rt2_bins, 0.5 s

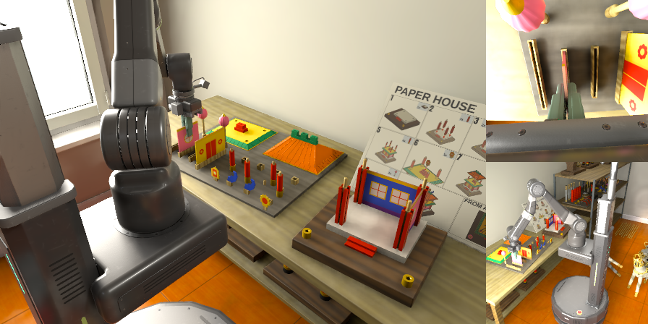R 421 334 85, 0 0 -100, 7 -100 0, 3. Base. Camera -261 -605 651, 61 61 -52, 70 -72 -2

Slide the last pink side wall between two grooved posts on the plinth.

0 129 113 188 128 128 128 255 128 128 128
